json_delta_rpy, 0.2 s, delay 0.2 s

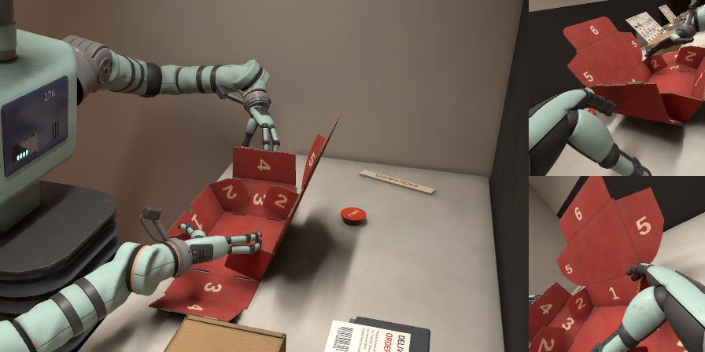R 434 47 894, -15 97 -16, 99 14 -8, 81, tips 13 -31 89, 18 110 90, 3 111 91. L 399 374 902, -8 -43 -90, -80 57 -20, 81, tips 13 11 103, 18 -88 105, 3 -89 105. Base. Camera 782 -839 1467, -26 86 -44, 96 29 0

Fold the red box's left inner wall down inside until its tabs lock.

{"right": {"middle": {"middle_x": 0.9, "middle_y": 0.5, "middle_z": -0.3}}}
